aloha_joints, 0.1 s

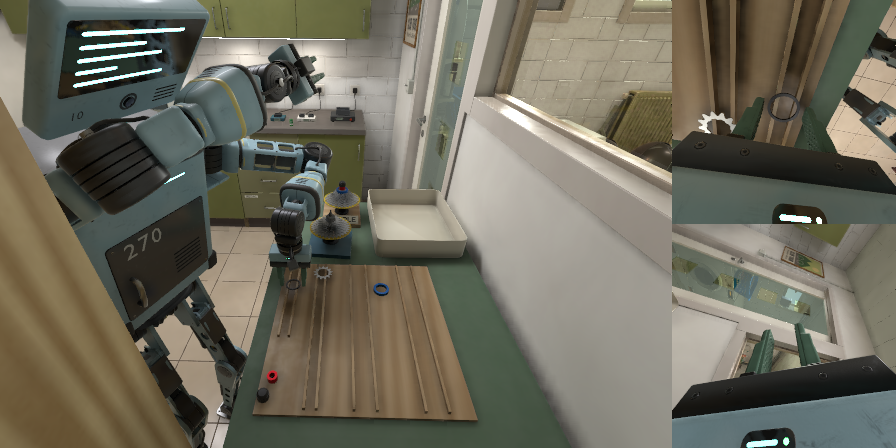R joints 130 -12 -82 73 108 -8 67, 322 356 579, 3 100 2, -54 0 84, 29. L joints 86 47 -96 127 -107 83 15, 326 178 34, 0 0 -100, -92 -39 0, 53. Torso joints 507. Base. Camera 715 -392 688, -34 76 -55, 91 41 1
[1.500, 0.821, -1.668, 2.219, -1.872, 1.453, 0.256, 0.48, 2.266, -0.212, -1.428, 1.278, 1.890, -0.142, 1.163, 0.27, 0.507, 0.000, 0.000, 0.000]

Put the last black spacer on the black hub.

[1.494, 0.820, -1.672, 2.215, -1.879, 1.448, 0.254, 0.31, 2.265, -0.212, -1.427, 1.278, 1.890, -0.143, 1.162, 0.27, 0.508, 0.000, 0.000, 0.000]
